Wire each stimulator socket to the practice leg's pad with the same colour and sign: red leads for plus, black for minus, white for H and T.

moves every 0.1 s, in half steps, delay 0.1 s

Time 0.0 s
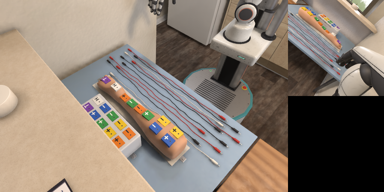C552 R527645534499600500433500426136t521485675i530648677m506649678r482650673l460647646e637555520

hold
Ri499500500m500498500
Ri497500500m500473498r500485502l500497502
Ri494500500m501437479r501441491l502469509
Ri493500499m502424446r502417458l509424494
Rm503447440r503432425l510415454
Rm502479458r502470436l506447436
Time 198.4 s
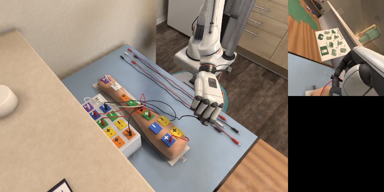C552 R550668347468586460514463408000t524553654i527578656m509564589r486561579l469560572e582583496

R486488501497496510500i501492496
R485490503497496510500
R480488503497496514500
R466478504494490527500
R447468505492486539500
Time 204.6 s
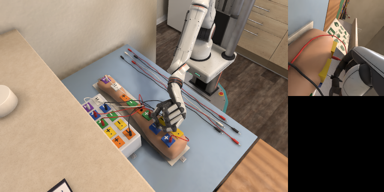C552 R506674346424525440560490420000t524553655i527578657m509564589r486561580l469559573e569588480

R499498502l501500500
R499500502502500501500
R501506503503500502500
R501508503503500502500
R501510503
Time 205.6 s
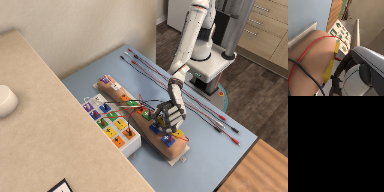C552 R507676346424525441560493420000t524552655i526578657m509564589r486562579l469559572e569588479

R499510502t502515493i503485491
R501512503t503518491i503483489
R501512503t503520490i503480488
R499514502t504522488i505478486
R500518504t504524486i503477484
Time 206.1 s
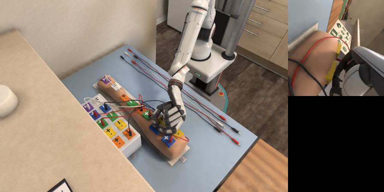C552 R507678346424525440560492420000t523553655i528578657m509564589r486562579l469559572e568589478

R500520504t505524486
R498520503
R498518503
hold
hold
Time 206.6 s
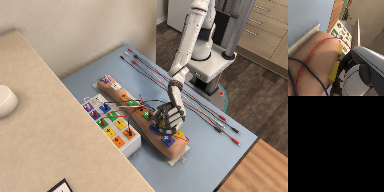C552 R507679346424524440560492420000t522553655i527578657m509564589r486562579l469559572e568589477

R499512502t505522488i504478486
R498506503t504517492i503483490
R498502503t501506497i501494497
R503494504t501499500i501500500
R525472516t500499500i501501500
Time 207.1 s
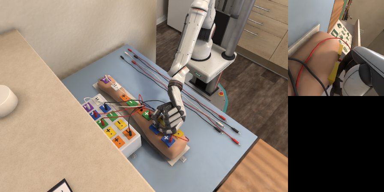C552 R507679346424525441560493420000t522553655i526578657m509564589r486562579l469559572e568589477

R552448527499502497500t500498500i500502500
R581442532493510484500t500498500i500503500m500500501r500500501l500500501
R595456531486520467500t501492500i499509500m500499507r500500504l500499502
R598472525485526457500t501495500i498508499m500497510r500497508l501497507
R593484523488526452500t501497500m500498511r500496510l501498505
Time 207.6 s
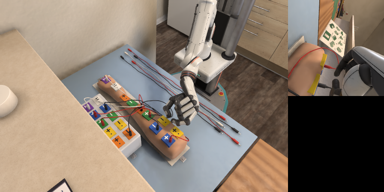C552 R522670352423532445552481417003t523549655i526583658m509563591r486561581l468559573e578584490

R592494520488526447500m500500508l501498507
R592498520489526446500m500500503r500500503l501499506
R590504519491526442500i500499500m500500503r500500503l501499505
R589510518495524440500m500501503
R585516516498524439500m500501503
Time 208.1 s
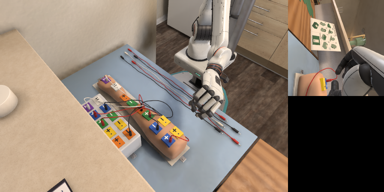C552 R547670359435563458514456411008t524546655i525589657m509561603r486558591l469556583e584582501

R581522516500524438500r500499501
R575530514502526439500
R568536513506526441500r500500501
R560544511508528440500
R552550509510530441500
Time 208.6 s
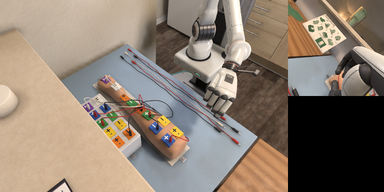C552 R571680364471591470467461414008t524546655i525588657m509562605r486557593l470555584e585582502

R543560508512532442500l500500501
R533564507512534447500
R521566507512530454500
R511568504510524466500
R503548502506514481500
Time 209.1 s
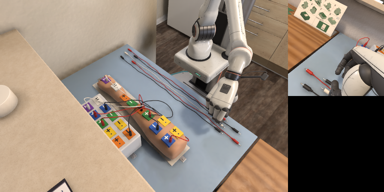C552 R585697366513598482431496427008t524546655i525588657m509562605r486557594l469555585e586583493

R501520503l501500500
hold
hold
hold
hold
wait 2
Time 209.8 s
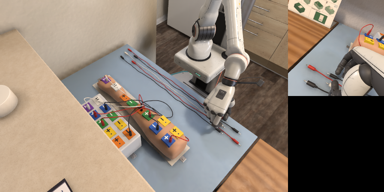C552 R586703366520597484427504432008t524546655i525588657m509562605r486557594l470555585e586584489

R497498501
hold
hold
R498502499
R486518485498502499500
R474536474
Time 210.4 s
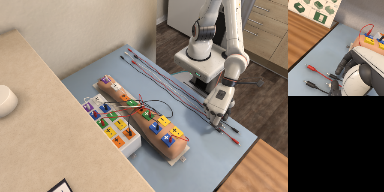C552 R585704366520597484427503432008t524546655i525588657m509562605r486557594l470555585e586584489

R477540480
R487532490
R487518490498502499500
R483512486
R479506484
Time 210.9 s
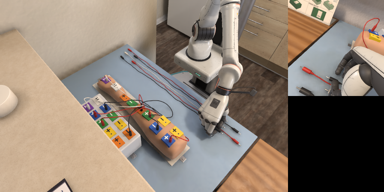C552 R580712360521596483426504433008t524546655i525588657m509562605r486557594l470555585e585587479

R478504485
R490500494
R503502504
R505506507
R503508504t501500500
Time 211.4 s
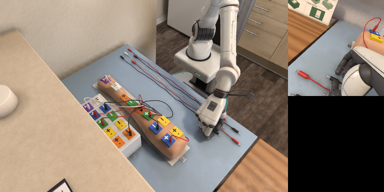C552 R577713358521596483426504433008t524546655i525588657m509562605r486557594l470555585e585588477

hold
Rt500503500i500497500
Rt500505500i501494500
hold
Rt500504500i501494499
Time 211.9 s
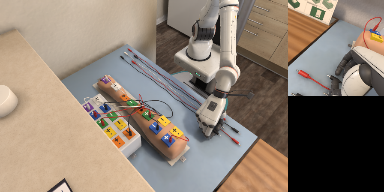C552 R578713358521596484426505433003t525549655i525584657m509562605r486557594l470555585e584588476

Rt500503500i501494500
Rt500497500
Ri500495500
Rt500502499i500497498m500500499r500500499l500500499
Rt500505499m500500496r500500497l500501497
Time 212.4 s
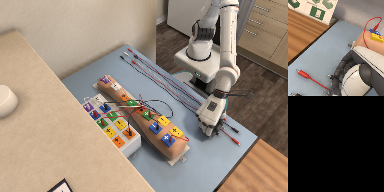C552 R577714358521596483426505433000t525549654i526577657m509562605r486557594l470555585e584588476

Rt500507499i500498499m500500496r500500496l500500496
Rt500505499m500500496r500500496l500501497
Rm500500497r500501497l500500498
hold
Rr500501498l501500499
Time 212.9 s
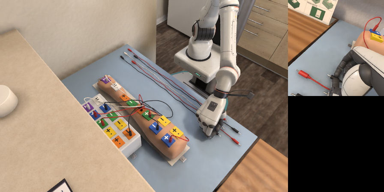C552 R578713358521596483426505433000t525552654i526578657m509562599r486558589l469556580e585588476

R495500504
R481472510497502501500r499500500
R466440515495508497500i501497498r500500501
R459424516484522484500t501505499i501495498
R461436517475536472500t501505498i501495497
R463446513473540466500t501506498i501494497r500500499
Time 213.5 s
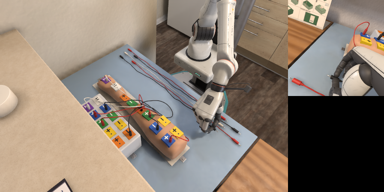C552 R572704360524594476421505438000t524552654i526578657m509562599r486558588l470556580e583585485

R468452512476536468500t501507497m500500499
R467456509479534472500i501493497l500500499
R467458509479534472500t501508496i501492496m500500498r499500499
R466458508478534469500t501509496
R466458508478532469500i502491495r500501499l501501499
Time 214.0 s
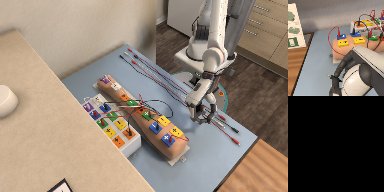C552 R563690361535576445408519467000t524552655i526578657m509562598r486558587l470556579e583583497

R466458508478532469500
R466458508478532469500t502511495m500500499r500501498
R464462507478530469500i502490494m500500498l500500499
R462460506477530467500
R462462506477530467500t502512494i502489493r500500499l500500499
